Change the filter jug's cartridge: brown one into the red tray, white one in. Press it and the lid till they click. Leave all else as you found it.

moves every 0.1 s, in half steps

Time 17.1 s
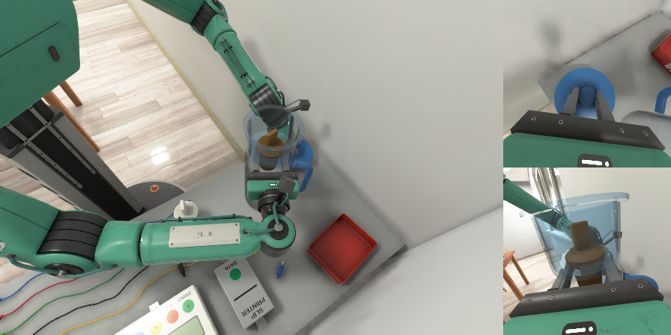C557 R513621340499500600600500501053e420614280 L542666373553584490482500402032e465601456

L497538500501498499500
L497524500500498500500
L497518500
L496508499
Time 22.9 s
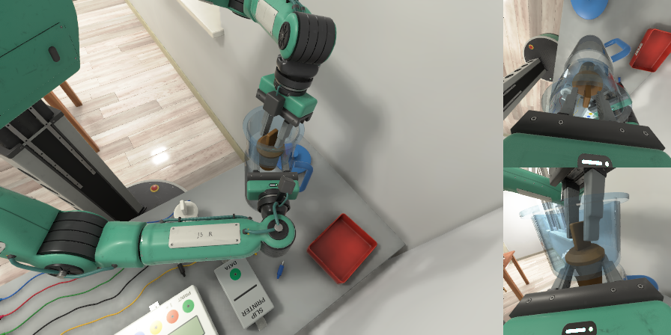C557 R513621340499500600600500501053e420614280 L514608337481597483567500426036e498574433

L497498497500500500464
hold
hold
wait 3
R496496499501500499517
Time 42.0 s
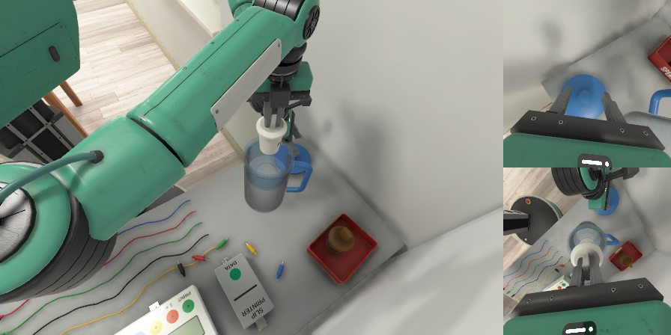C557 R513597336500600500600500506010e454550264 L542659373554584491483500401060e488571457

R497542494 L499542499e505518480
R497568492501500501500 L497548497
R498584490 L500542497
R497592492 L497536500
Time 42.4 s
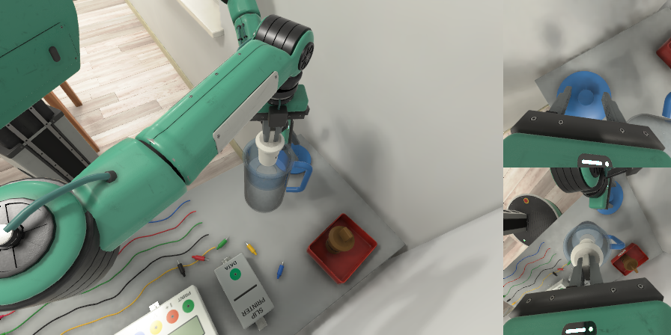C557 R513608335499600501600501506010e452557264 L542667373554584491483500401060e488575453

R497586494 L496528499
R496572499 L497514500
R496560499 L497504500
R496554499
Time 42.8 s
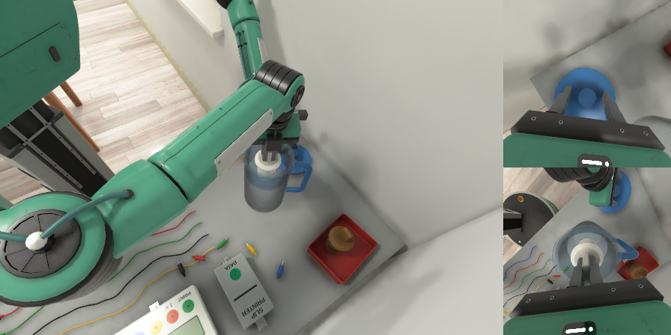C557 R512627335499600501600501506010e451565265 L542673373554584491483500401060e488577452

R499550499
R499540499
R497530500e494522511
R496522499
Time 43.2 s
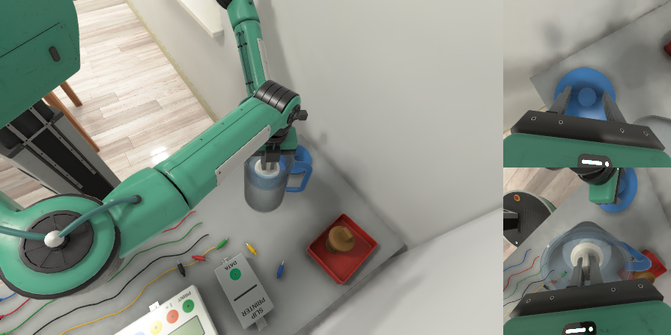C557 R513636334499600501600501506010e449570267 L542673373554584491483500401060e488577452

R496518499
R497508500
hold
hold
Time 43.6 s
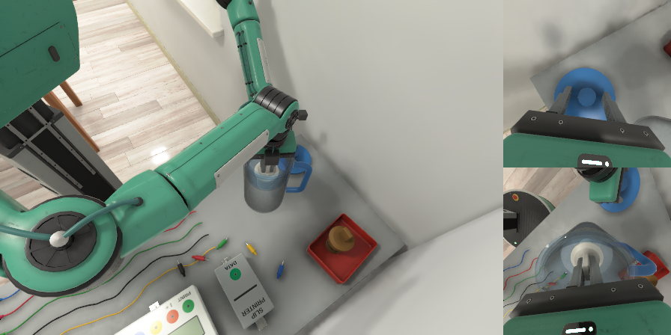C557 R512639334500600501600500506010e449571267 L542673373554584491483500401060e488577452

L499498499500500500460
L499498499500500500460
L499496499500500500460
L497496500500500500467
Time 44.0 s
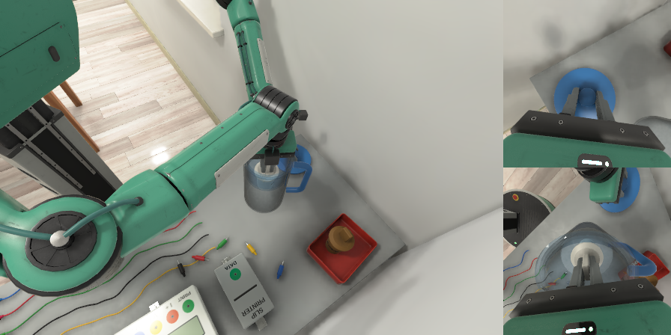C557 R512639335499600501600501506010e449571267 L542673373554584491483500401032e488577452

hold
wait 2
R496504499
R496510499
R497514500
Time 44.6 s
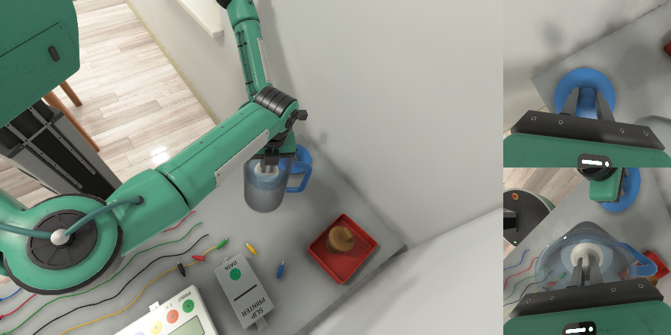C557 R512639334499600500600501506010e449571267 L542673373554584491483500401032e488577452

R497520500 L499498499
R497526500
R497532500
R497536500
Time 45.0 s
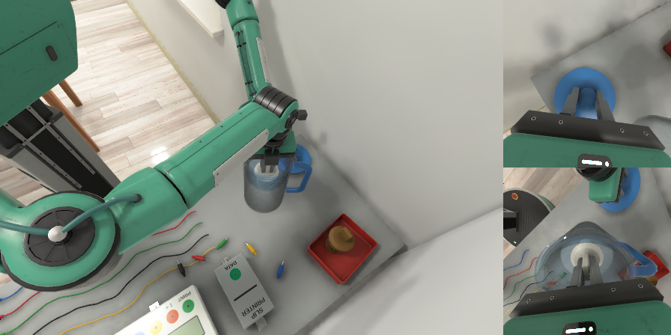C557 R512639334499600500600501506010e449571268 L542673373554584491483500401032e488577452

R497540500
R497542500
R497544500
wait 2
R497524500
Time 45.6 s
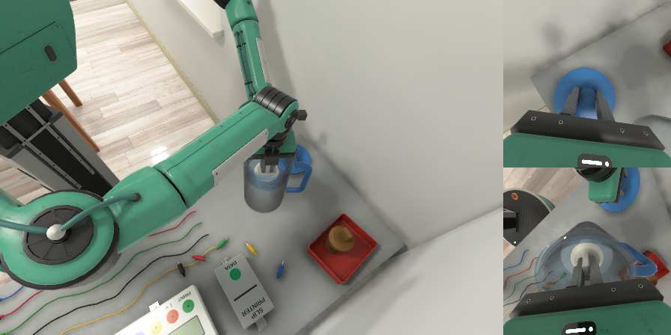C557 R512639334500600500600501506010e449571269 L542673373554584491483500401032e488577452

R497506500
R497492500
R497484500
R494482500
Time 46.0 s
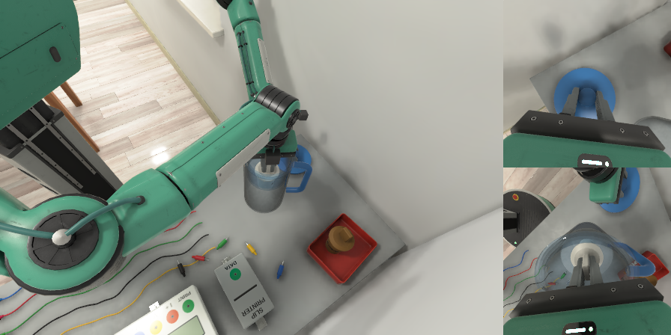C557 R513639335499600501600501506010e449571267 L543673373554584491483500401032e488577452

hold
hold
hold
R499504499
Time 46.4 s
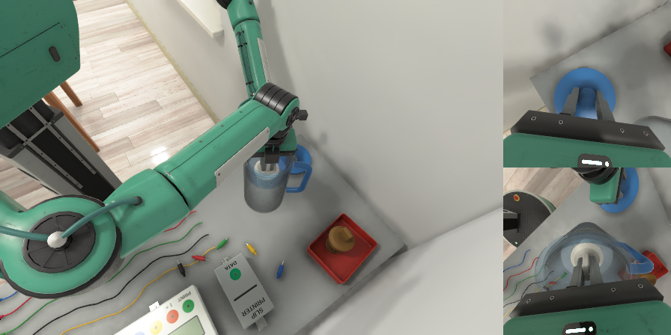C557 R512637335499600501600501506010e449570267 L542673373554584491483500401032e488577452

R497508497
R496506499
R496502499500500500524
R497498500
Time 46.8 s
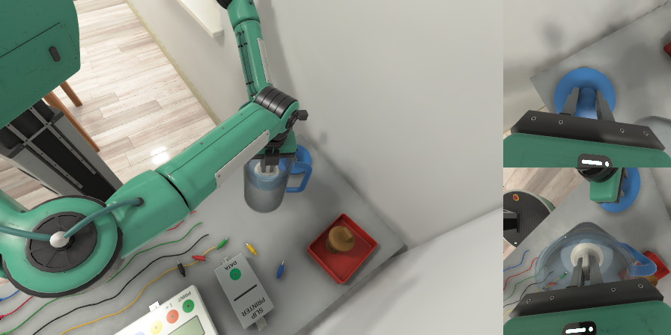C557 R512639334499600501600501506018e449571267 L543673373554584491483500401032e488577452

hold
hold
R496496499 L497494500
R496478499 L497476500
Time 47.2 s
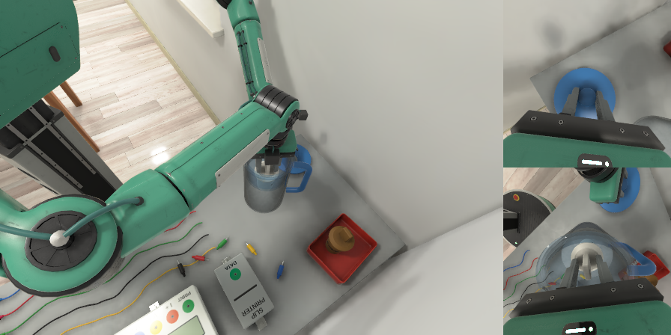C557 R512639335499600501600501506034e449571267 L542673373554584491483500401032e488577452

R497452497 L499452499
R499424499501500496500 L499426499500504500500
R499406496504500490500 L497406497500506500500
R507406476505502480500 L496396496500508500500
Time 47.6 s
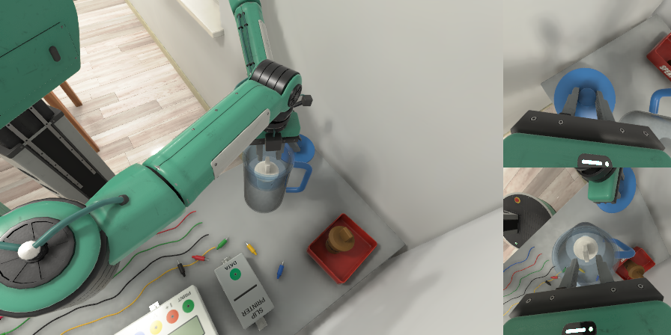C557 R513622334504600503600495506034e450564263 L542656373553584489480500402032e488570457

R516422452508500474500 L494394492500508500500
R525452423510500473500 L493394490500508500500
R530480403508500474500 L491394489501508499500
R533494395508500474500e454514419 L490394487501508499500
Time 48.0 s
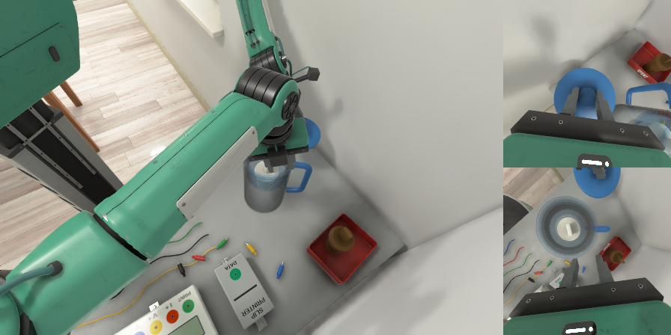C557 R518614320521597508597478505034e445560246 L541637371553584486475500403032e488560462

R531496396508500474500 L487396485500510500500
R527498409505500477500 L481400476500510500500
R522496423504500482500 L474406466499508499500
R514498452504500487500 L464430457500508500500e520480480
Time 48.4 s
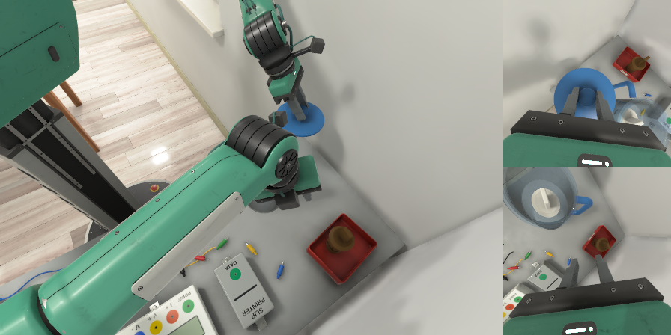C557 R525613299538592512592461503034e435562232 L537614365552584482468500405032e488553464

R507498473 L458452448500508500500
R500498489500500497500 L466472455
R499498496 L477486472500502500500
L487494485
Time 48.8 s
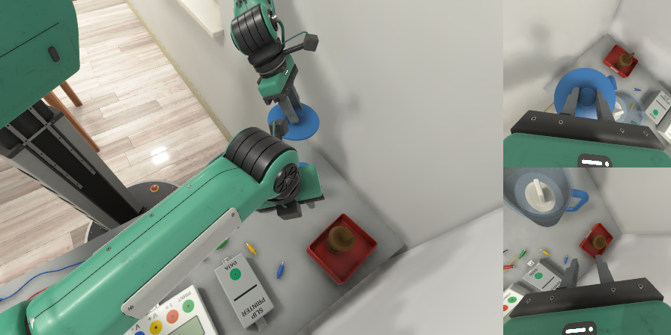C557 R526613297540591513591460503034e433563229 L531609357551584481465500406032e492552459

R497498500 L491496492
hold
hold
hold
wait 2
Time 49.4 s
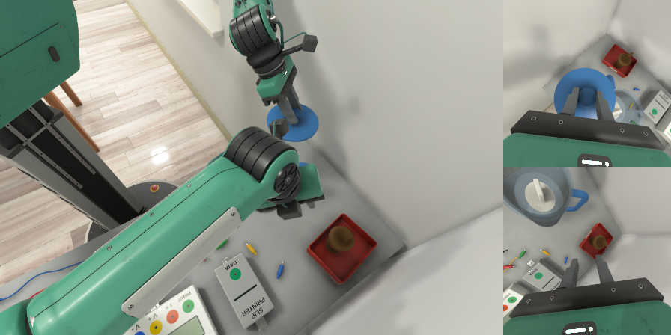C557 R526613297540591513591460503034e433563229 L531609356551584481465500406032e492552458

L483498483
L468500464
L451502438
L442504424
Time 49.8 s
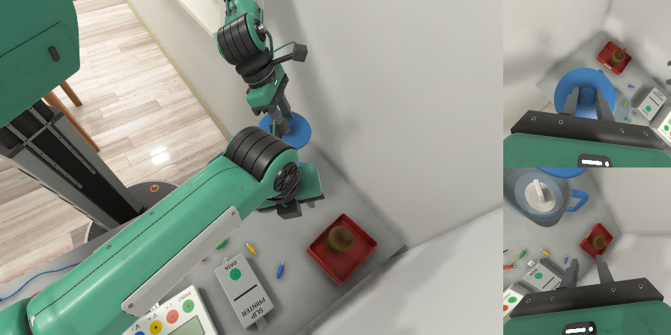C557 R526613297540591513591460503034e433563229 L524610347551584481465500406032e496555452

L444504426
L451506438500502500500
L466512461
L480520480
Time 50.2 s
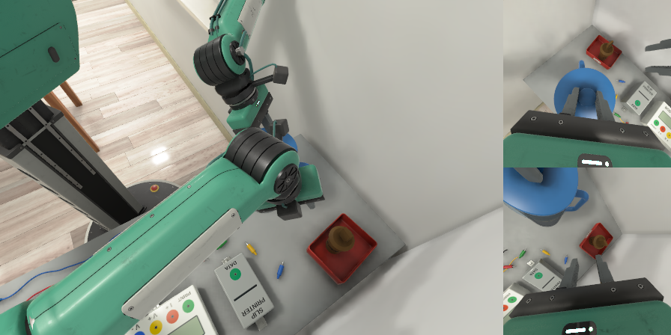C557 R526613297540591513591460503034e433563229 L516612336551584481464500407032e501560439

L490522493
L494518497
L497514500
L499512499
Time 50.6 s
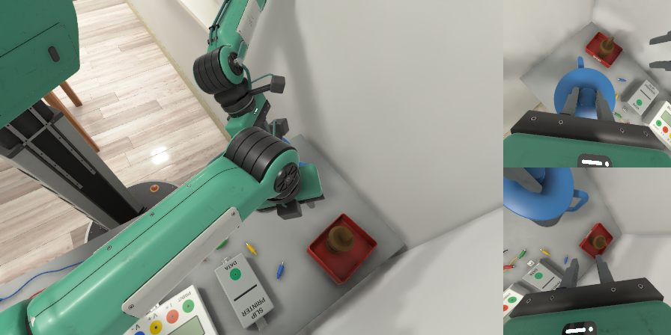C557 R526613297540591513591460503034e433563229 L515617336551584480464500407032e501562437

hold
L497500500
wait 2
L497498500
L497504500
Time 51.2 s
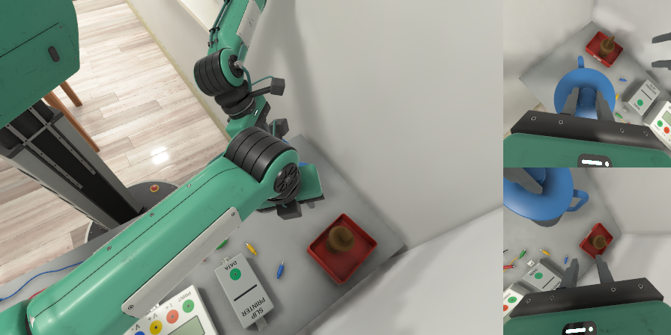C557 R526613297540591513591460503034e433563229 L515618336551584480464500407032e501563437

L497508500
L496514499
L497520500
L497526500
